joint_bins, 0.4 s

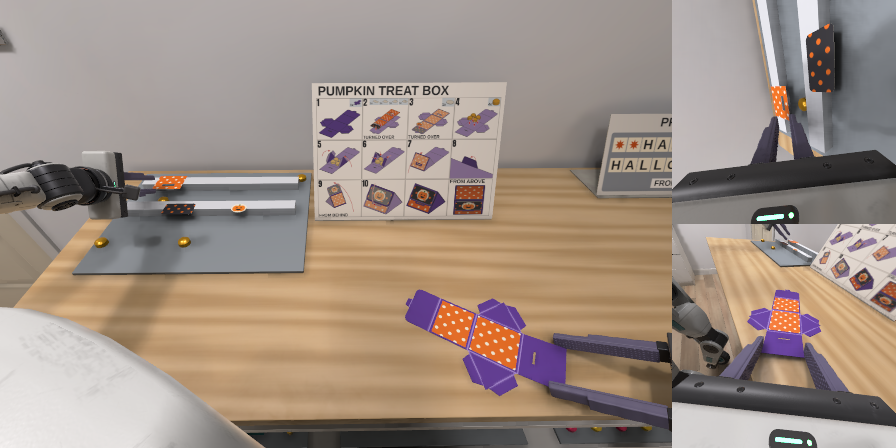R joints 28 30 -15 78 -89 90 -78, 491 -148 18, 0 85 -53, 100 0 0, 75. L joints 93 103 -119 88 36 -17 153, 431 749 57, 69 44 -57, -49 -30 -82, 20. Torso joints 355. Base. Head 31 43. Camera 141 43 499, 63 38 -68, 52 -86 0

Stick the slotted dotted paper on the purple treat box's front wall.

128 128 128 128 128 128 128 140 139 109 103 104 112 141 156 40 128 128 128 128 128 128
